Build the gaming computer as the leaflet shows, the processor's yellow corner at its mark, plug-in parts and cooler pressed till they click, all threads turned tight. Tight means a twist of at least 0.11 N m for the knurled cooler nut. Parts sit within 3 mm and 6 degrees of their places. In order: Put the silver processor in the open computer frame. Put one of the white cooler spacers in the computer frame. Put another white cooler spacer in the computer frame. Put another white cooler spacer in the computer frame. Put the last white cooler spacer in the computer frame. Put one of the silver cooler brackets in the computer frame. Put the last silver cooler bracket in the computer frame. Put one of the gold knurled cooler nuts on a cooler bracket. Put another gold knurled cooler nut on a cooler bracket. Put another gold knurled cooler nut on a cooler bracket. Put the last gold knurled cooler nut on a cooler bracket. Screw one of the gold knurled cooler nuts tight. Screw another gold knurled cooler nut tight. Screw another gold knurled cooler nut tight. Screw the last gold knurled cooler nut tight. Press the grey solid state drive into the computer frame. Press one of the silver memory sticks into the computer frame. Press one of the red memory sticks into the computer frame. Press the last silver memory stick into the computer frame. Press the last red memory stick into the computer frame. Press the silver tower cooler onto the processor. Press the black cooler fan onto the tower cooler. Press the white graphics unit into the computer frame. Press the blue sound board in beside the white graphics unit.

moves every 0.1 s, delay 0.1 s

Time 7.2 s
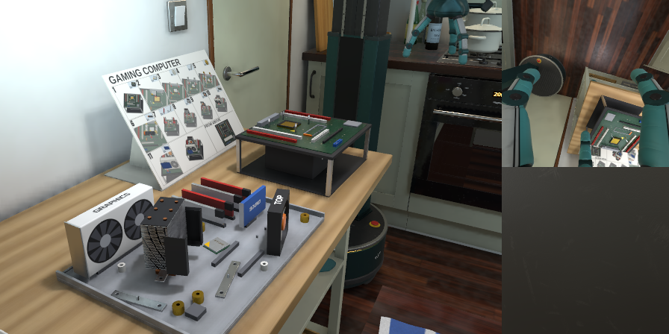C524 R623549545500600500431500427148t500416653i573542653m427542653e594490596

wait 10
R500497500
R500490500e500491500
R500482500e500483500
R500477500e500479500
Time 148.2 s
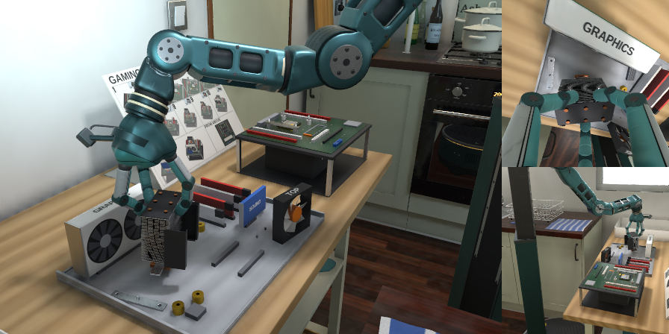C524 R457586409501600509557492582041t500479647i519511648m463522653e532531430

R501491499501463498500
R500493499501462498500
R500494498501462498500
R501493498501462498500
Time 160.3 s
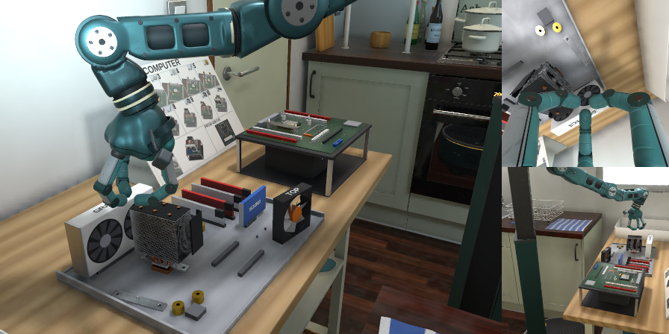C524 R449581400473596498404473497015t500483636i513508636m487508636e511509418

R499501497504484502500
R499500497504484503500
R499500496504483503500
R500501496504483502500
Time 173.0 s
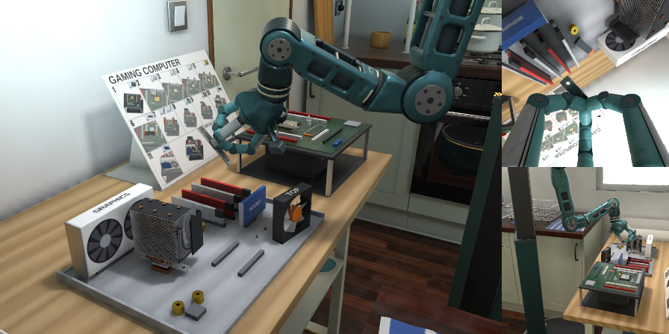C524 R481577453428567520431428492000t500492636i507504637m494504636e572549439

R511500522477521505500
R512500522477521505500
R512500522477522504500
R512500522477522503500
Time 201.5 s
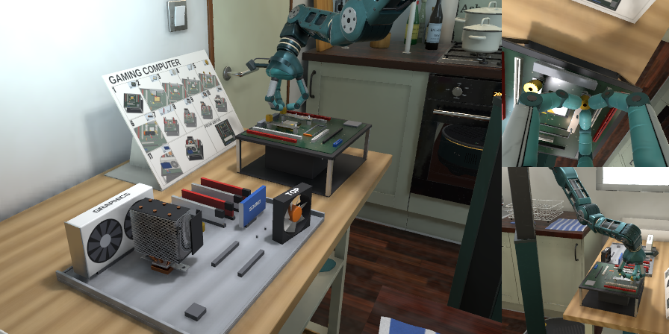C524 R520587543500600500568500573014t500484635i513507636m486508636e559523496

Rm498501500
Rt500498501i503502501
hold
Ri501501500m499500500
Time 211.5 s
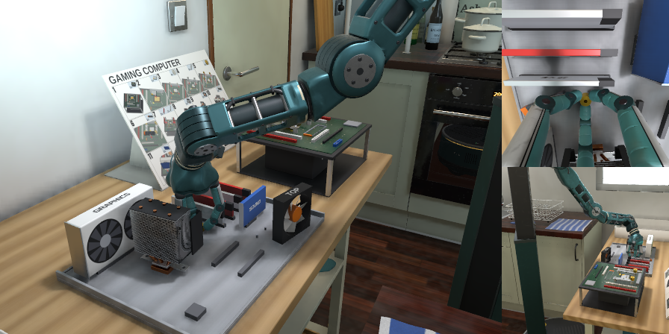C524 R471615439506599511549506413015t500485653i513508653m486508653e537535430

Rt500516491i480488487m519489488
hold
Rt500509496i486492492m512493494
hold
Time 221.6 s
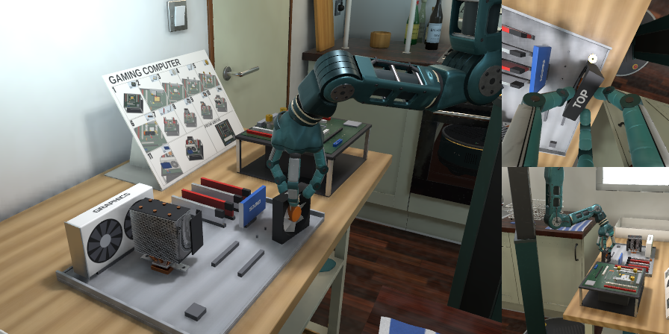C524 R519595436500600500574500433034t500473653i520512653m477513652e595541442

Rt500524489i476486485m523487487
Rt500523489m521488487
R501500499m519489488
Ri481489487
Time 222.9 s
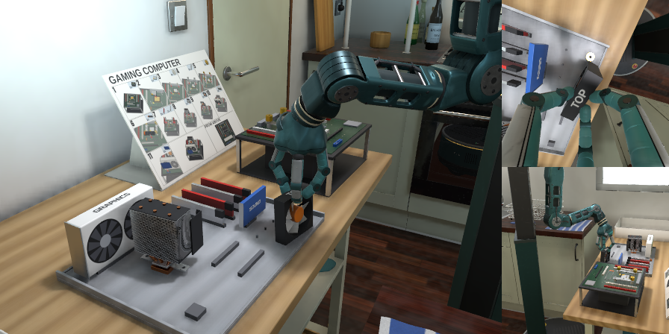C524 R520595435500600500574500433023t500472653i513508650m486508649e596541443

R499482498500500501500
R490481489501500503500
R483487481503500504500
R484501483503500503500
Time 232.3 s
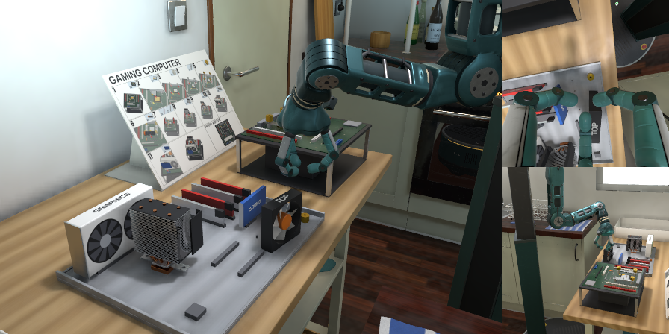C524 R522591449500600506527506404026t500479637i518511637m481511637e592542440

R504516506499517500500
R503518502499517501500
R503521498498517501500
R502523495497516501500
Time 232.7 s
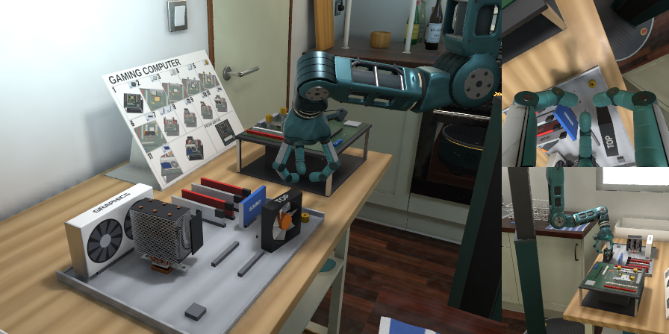C524 R524597452501600504502504400026t500479637i518511637m481511637e590542440

R503524493497513501500
R503522492498510500500
R502514494499506500500
hold
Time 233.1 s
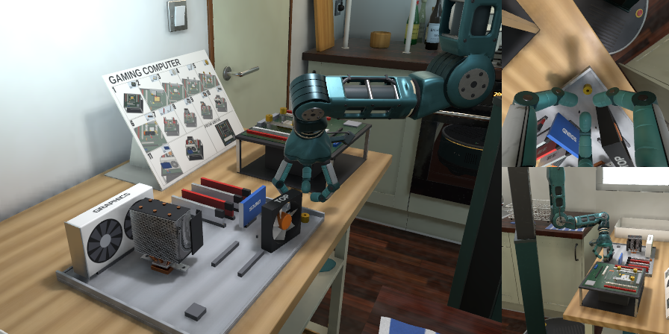C524 R525607449500600501483501402026t500479637i518511637m481511637e587542439

hold
hold
R500511501
R500522501
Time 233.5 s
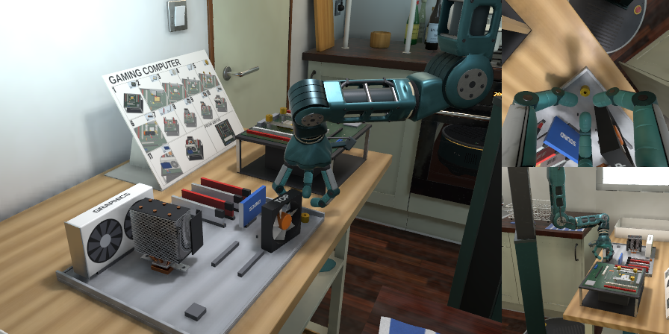C524 R525608448500600500481500402026t500479637i518511637m481511637e587542439

R500523501
R500516500
R500508500
hold
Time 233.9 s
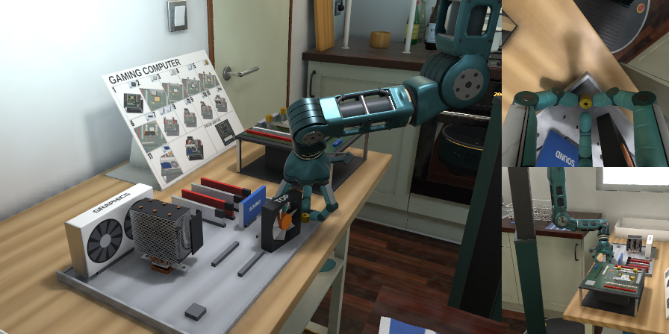C524 R526617449500600500481500402026t500479637i518511637m481511637e585542439

hold
Rt500502500i497498500m503499500
Rt500505500i495497500m504497500
hold
Rt500504500i495497500m504497500
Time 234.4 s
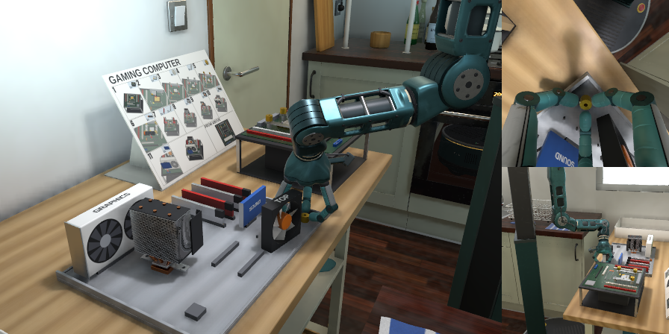C524 R526617449500600500481500402021t500481637i516509637m483510637e585542439

Rt500504500i495497500m505497500
Rt500504500i495497500
Rt500500499i499499499m501500499
Rt500502497i496498496m504498496
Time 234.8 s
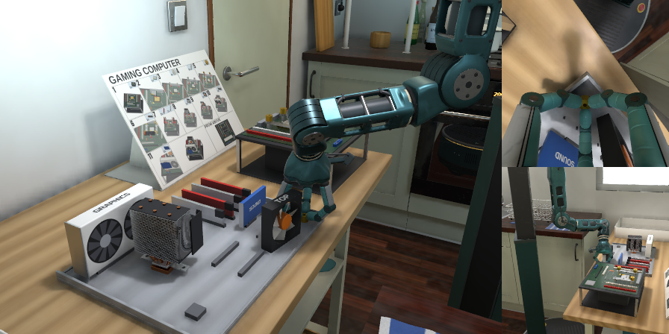C524 R526617449500600500481500402012t500485637i512507638m487508638e585542439

Rt500503497i495497495m505497495
Rm505497497
Ri495497497
Ri494497496
Rm506496496
R500498500t500504497i493496495m507496495
R499485501
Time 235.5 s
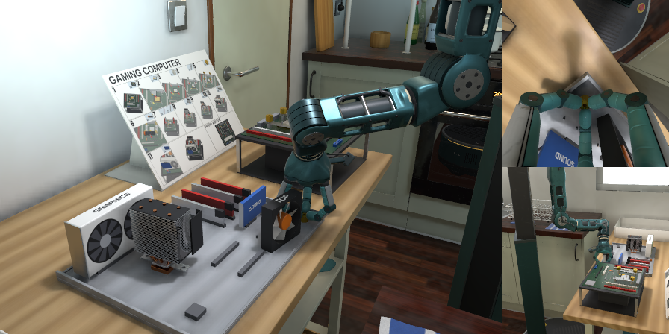C524 R526617449500600500481500402012t500485636i512507637m487507636e585542439

R499469503t500505497i492495494m508495494
R498454511499500500500
R499446521
R501449536
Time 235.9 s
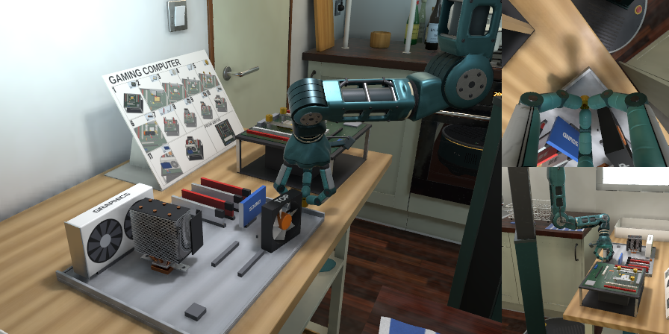C524 R525605450500600500481500402012t500485636i511507637m487507636e587542439

R504458549500501499500
R507468559
R509476563
R510480565
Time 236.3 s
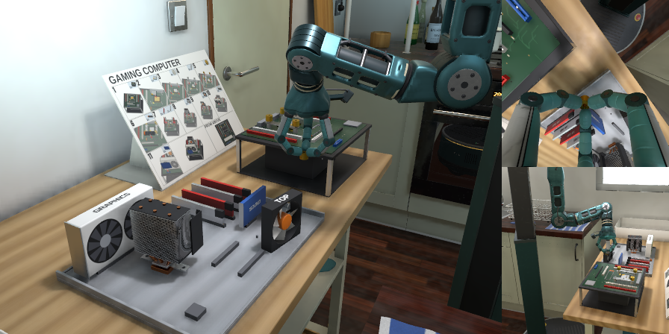C524 R527587469500600498480498402012t500485636i511507637m487507636e586542439

R510480566t500506497i491495494m509495494
R510480566502501500500
R510480566
R509480566
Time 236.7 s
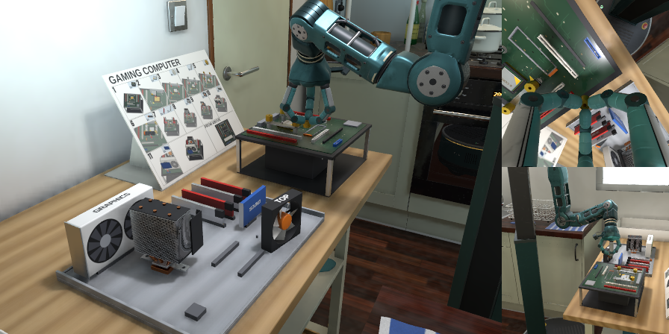C524 R531579495500600498479498402012t500485636i511507637m487507636e579542443

R509482565
R509495563
R509511556501501500500
R506525536
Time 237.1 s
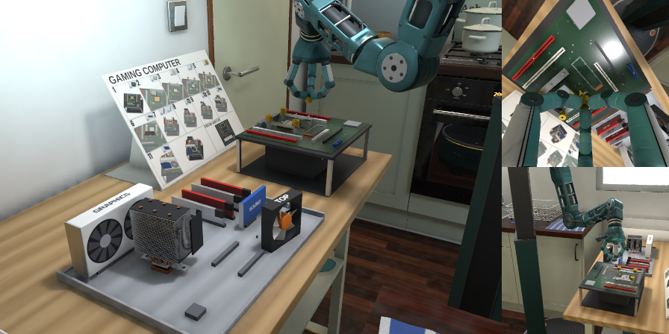C524 R535573522500600499479499402012t500485637i511507637m487507637e570539457

R503531516
R501523503
hold
hold
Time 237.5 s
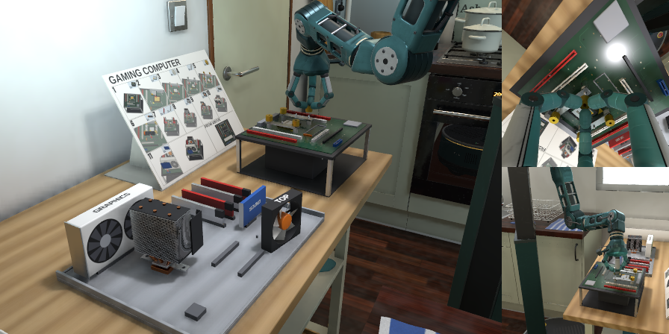C524 R537583532500600499478499402012t500486637i511507637m487507637e569538461

R500500500501500500500
hold
R500501500
R499504501
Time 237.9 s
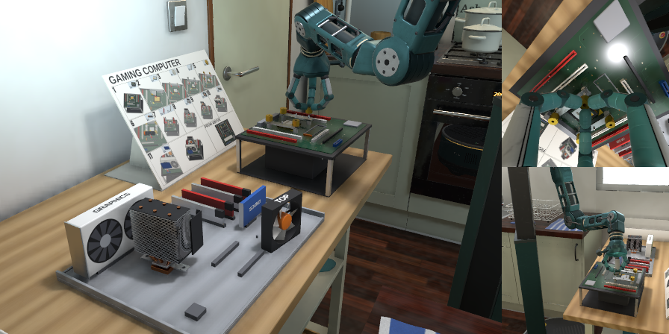C524 R537583532500600500478500402012t500486637i511507637m487507637e570538461

R499508501
R500509501
R500509501
R501508500
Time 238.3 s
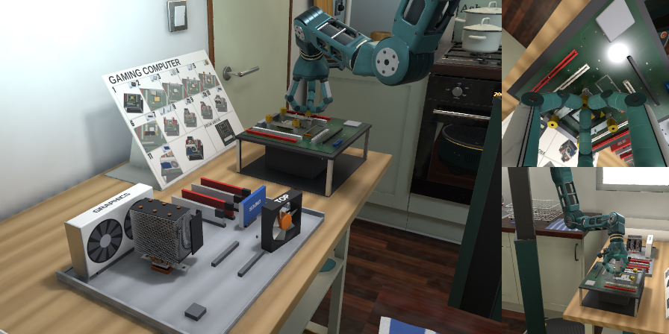C524 R536585532500600500478500402012t500486637i511507636m487507637e569538461

hold
hold
hold
R502501499
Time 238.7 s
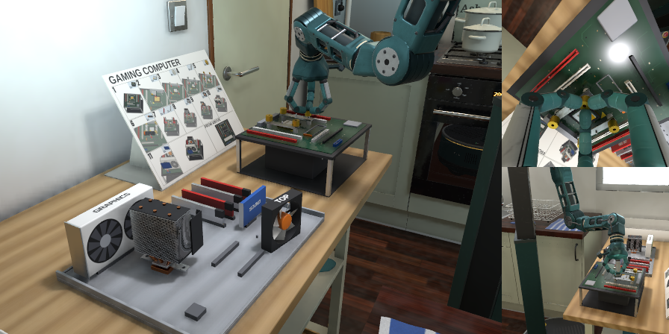C524 R536586532500600501478501402012t500486636i512507636m487508636e569538461

R502497499
R501494500
R500493500
R500497500
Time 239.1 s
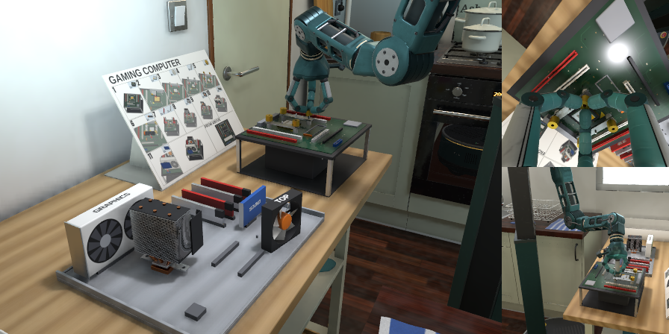C524 R537585532500600500478500402012t500486637i511507637m487508636e569538461

R499501500
R500502500
hold
hold
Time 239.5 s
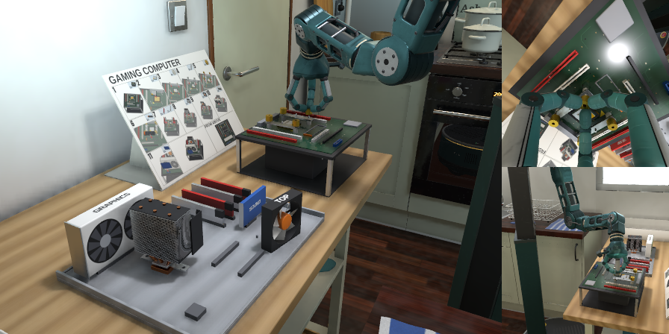C524 R537585532500600500478500402012t500486637i512507637m487508636e569538461

R500505498
R500510497
R500508498
R499503499
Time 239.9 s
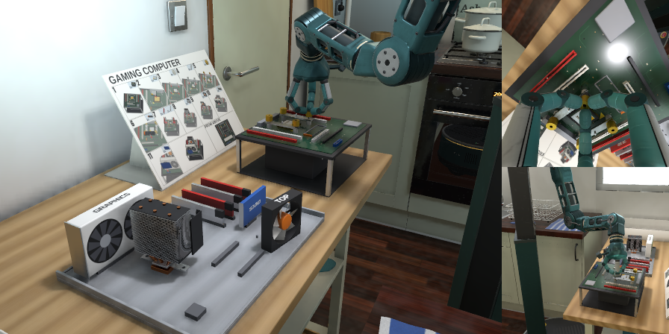C524 R537587532500600500478500402012t500486637i512507637m487507636e570538461

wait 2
Rt500503498i495498497m505497497
Rt500500501i499500500m501500500
Rt500499500i501500500m499500500
Rt500498500i502501500m498501500
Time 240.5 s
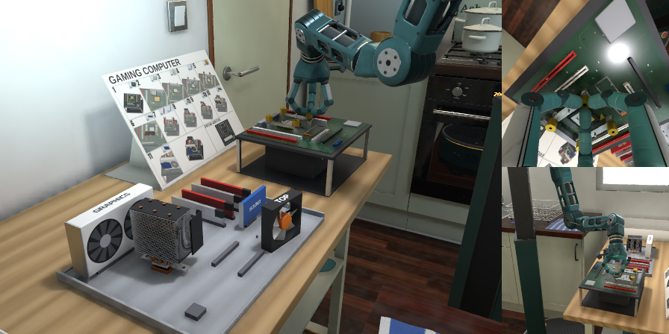C524 R537587532500600500478500402012t500485637i512507637m487507636e570538460

Rt500497500i503502500m497502500
Rt500496500i503502500m497502500
Rt500494500i506503500m497502500
Rt500495500i504502499
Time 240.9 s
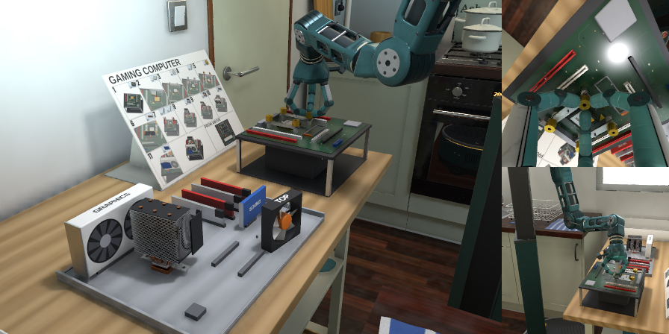C524 R537588532500600500478500402019t500482636i515508637m484509636e570538460

Rt500498500
Rt500501500
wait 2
R500497500
R500492500
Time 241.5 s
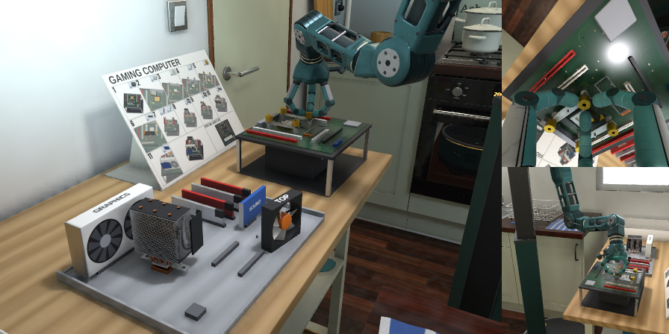C524 R537588532500600500478500402024t500479636i518510636m483510636e570538460

R500491500
hold
hold
hold
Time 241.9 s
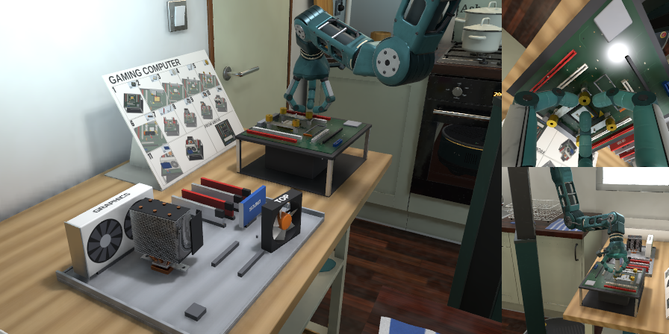C524 R537585532500600500478500402024t500479636i518510636m483510636e570538461

R500498500
R500495500
hold
hold
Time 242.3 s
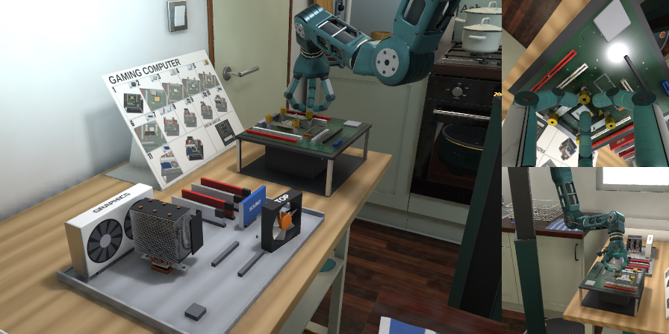C524 R537584532500600500478500402024t500479636i518510636m483510636e570538461

hold
Rt500500501i500500501m499500501
Rt500493507i506504507m493504507
Rt500476515i523513516m476514516
Rt500451517i539522517m461523517
Rt500451509i546526508m454526508
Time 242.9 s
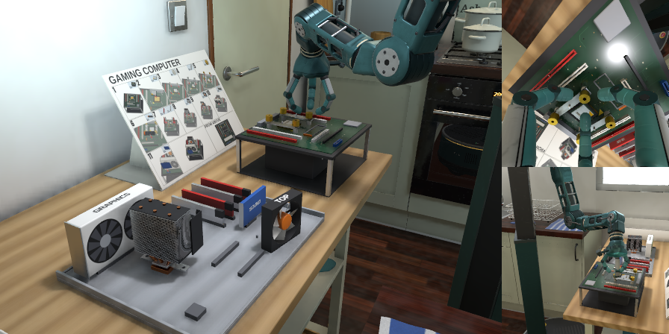C524 R537584532500600500478500402057t500464649i532518649m468518649e569538461

Rt500463500i531518501m469518501
Rt500481497i518511497m482510497
Rt500492498
hold
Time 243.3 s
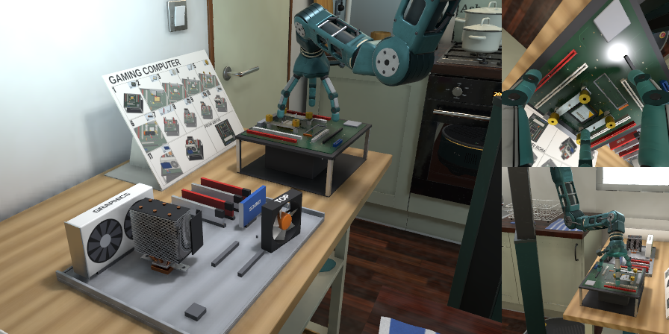C524 R537584532500600500478500402148t500417653i571541653m429541653e569538461

hold
hold
Rt500506500i497499500m503499500
Rt500512500i493496500m507496500
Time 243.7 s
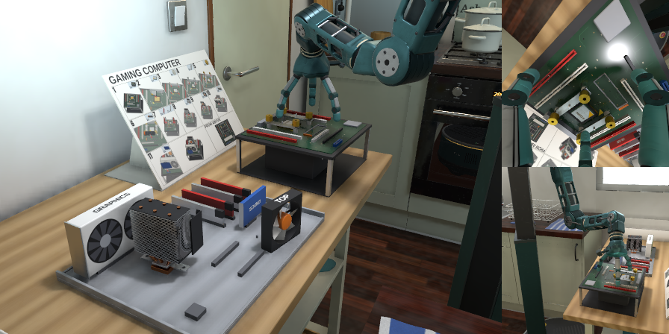C524 R537584532500600500478500402148t500416652i573542652m428542652e569538461

Rt500512500i490494500m510494500
Rt500509500i490494500m510494500
Rt500506500i490494500m510494500
Rt500504500i490494500m510494500
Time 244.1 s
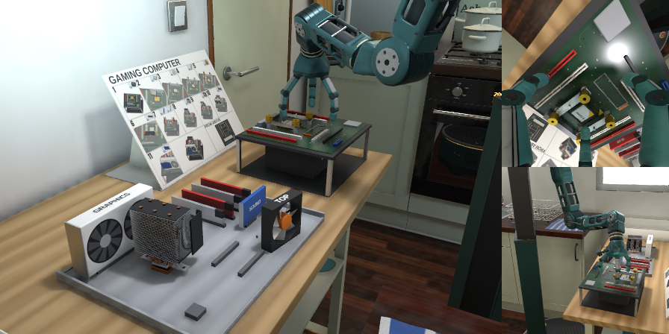C524 R537584532500600500478500402124t500430653i561535653m439535653e569538461

Rt500504500i490494500m510494500
Rt500506500i490494500m510494500
Rt500508500i490494500m510494500
Rt500508500i490494500m510494500
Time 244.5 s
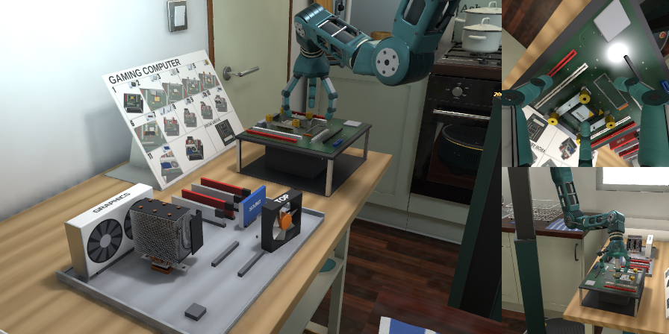C524 R537584532500600500478500402100t500437653i549528653m452528653e569538461

Rt500508500i490494500m510494500
Rt500508500i490494500m510494500
Rt500509500i490494500m510494500
Rt500510500i489494500m511494500
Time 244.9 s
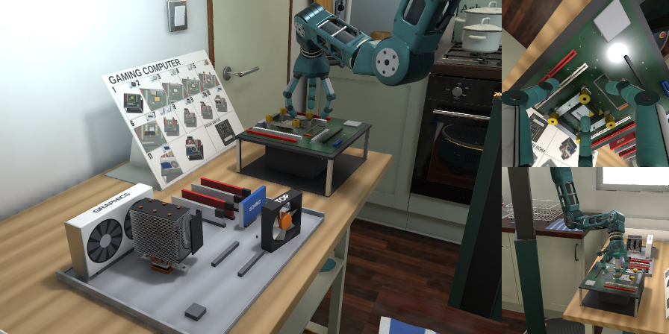C524 R537584532500600500478500402075t500447653i537521653m464521653e569538461

Rt500512500i489494500m511494500
Rt500512500i489494500m511494500
Rt500512500i495497500m505497500
Rt500513500i495497500m505497500
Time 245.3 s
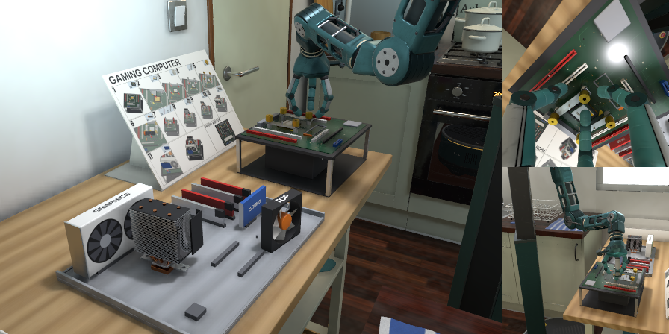C524 R537584532500600500478500402046t500462653i524514653m476514653e569538461

Rt500513500
Rt500502499i494496498m506497498
Rt500502500i499499500m501500500
Rt500503500
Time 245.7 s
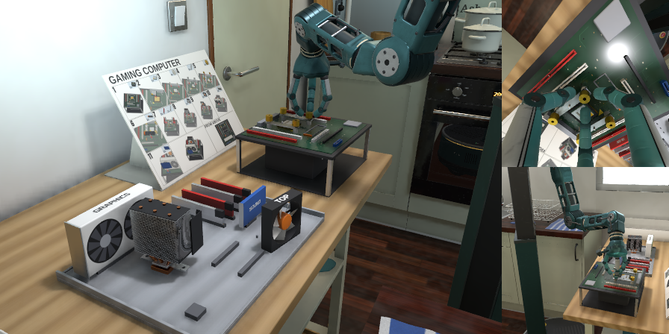C524 R537584532500600500478500402031t500472652i519511652m481511652e569538461

Rt500504500
hold
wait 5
R500499500
hold
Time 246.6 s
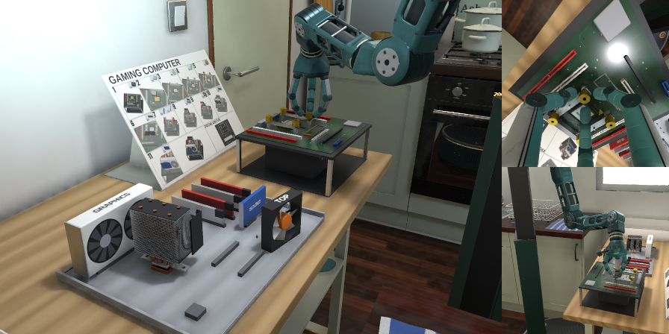C524 R537584532500600500478500402031t500476652i520512653m480512653e569538461

hold
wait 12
R499498501500499500500
R495492503500495500500
R490487507500491500500
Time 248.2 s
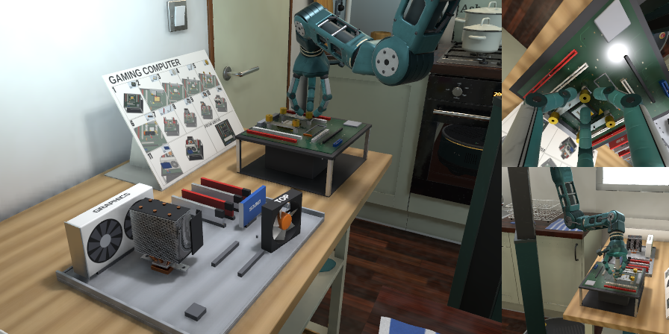C524 R536583532500600500479500402031t500476652i520512653m480512653e569538461

R485488510500487500500
R482491511500485500500
R482493512500484500500
R482494512500484500500
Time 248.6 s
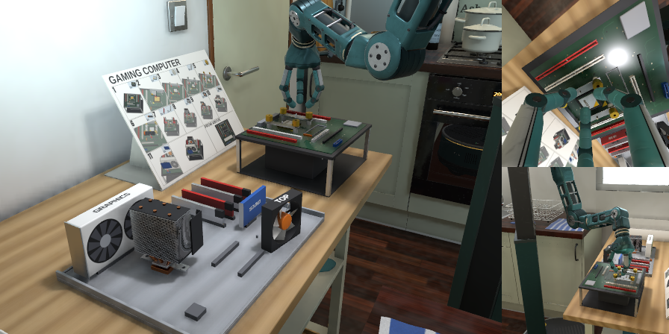C524 R530578536500600500498500400031t500476652i520512653m480512653e567536465

R482494512500483501500
R481494512500484501500
R485501510500487501500
R488509507500491500500
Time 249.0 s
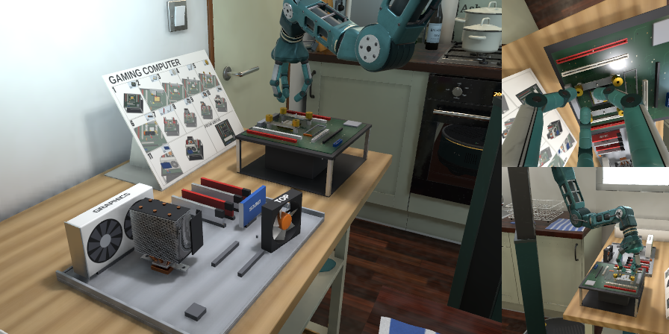C524 R522576541500600500521500402031t500476652i520512653m480512653e563533470

R494509504
hold
hold
hold
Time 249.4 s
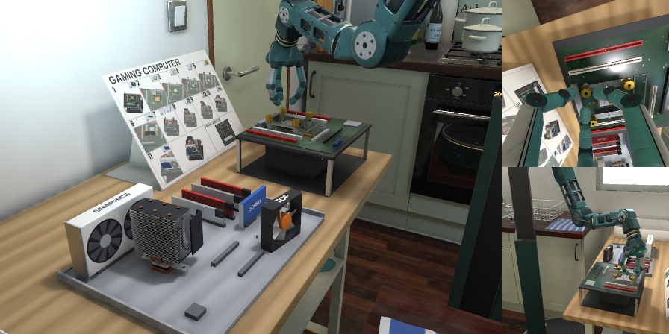C524 R520579543500600500527500404031t500476652i520512653m480512653e562532472

R500507499500506500500
R500513499500512500500
R500516499501511500500
R499514500
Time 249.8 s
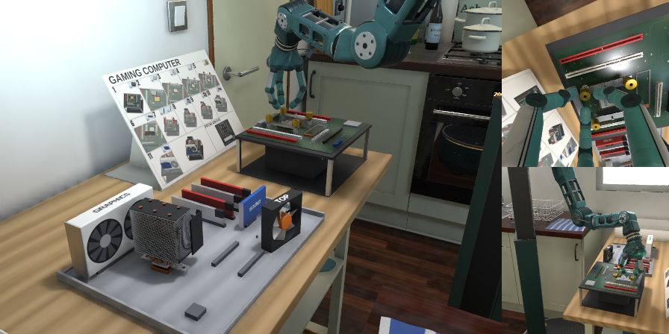C524 R520582542500600500517500401031t500476652i520512653m480512653e561532472

R500509499500502500500
hold
hold
hold
Rt500505500i495497500m505497500
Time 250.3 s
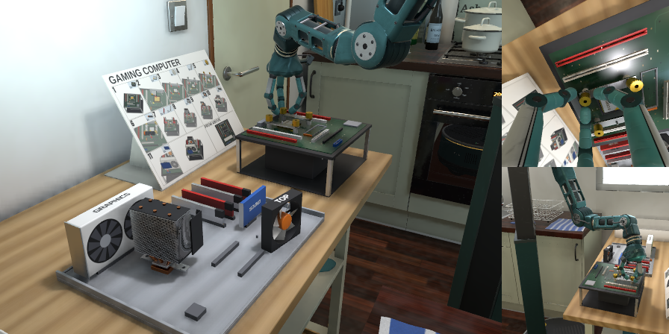C524 R520585542500600500513500401031t500476652i520512653m480512653e561532471

hold
Rt500505500i495497500m505497500
Rt500505500i495497499m505497499
R500500500t500505500i495497499m505497499
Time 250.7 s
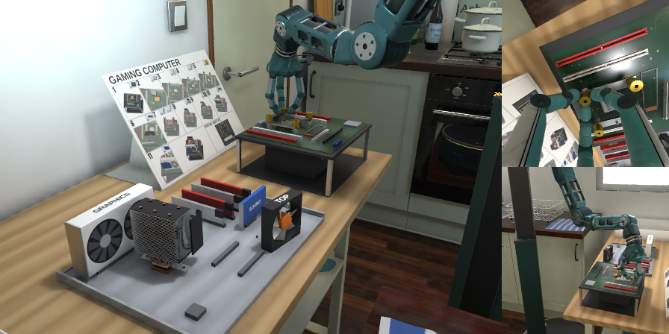C524 R520585542500600500513500401020t500481652i515509653m484509653e561532471

R500500500500501500500t500505500i495497500m505497500
R500500500500502500500t500501499i499499499m501499499
R500500500500507500500t500506497i492495495m508495495
R500501500500523500500t500512493i485491490m515491490
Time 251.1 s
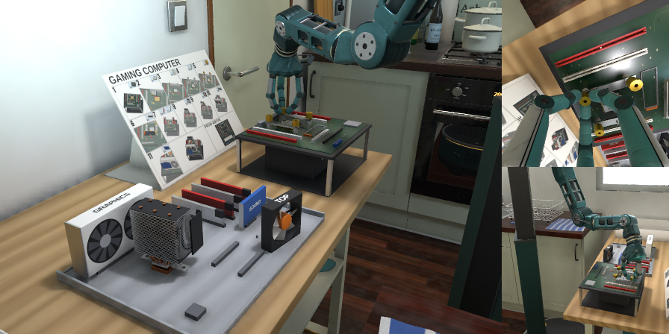C524 R520585542500600500511500401015t500484653i513508653m487508653e561532471

R500500500500540500500t500515492i481489488m518489488
R499499500500551500500i482490489
R499499500500555500500m517490489
R500499500500556500500
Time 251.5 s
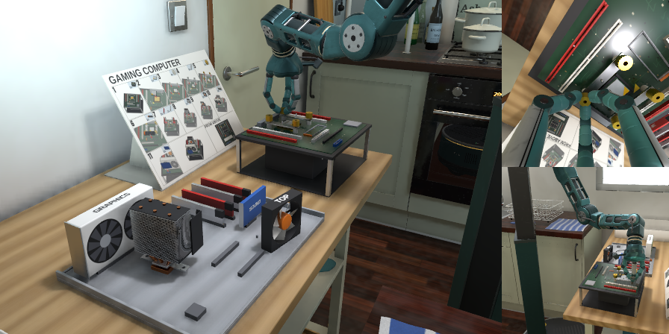C524 R520586542500600500454500411012t500485652i512507652m488507651e556529475

R500499500500557500500m517490490
R500499500500557500500
R500499499500556500500
R500499499502556502500
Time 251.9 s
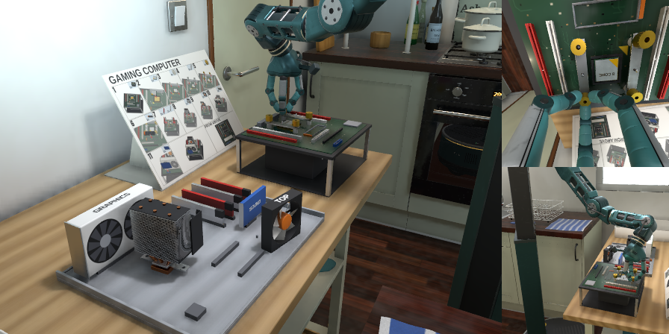C524 R520586543499600501404500473012t500485652i512507652m488507652e546517485

R500498498505556504500
R500498498509556503500
R499498497510555500500
R499498498508555500500
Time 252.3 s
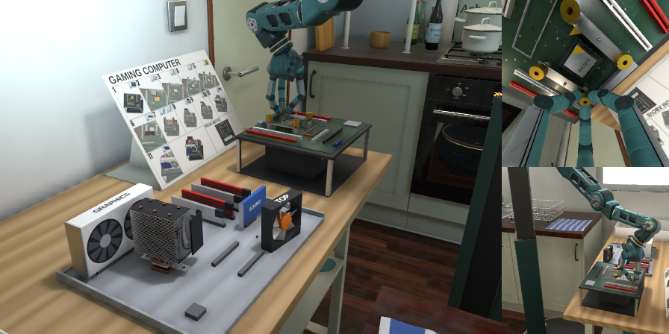C524 R520586543500599511414494550012t500485652i512507652m488507652e543508494

R499498499505555503500
R499498500501555506500m518489487
R500498500498555509500
R500499501494555511500
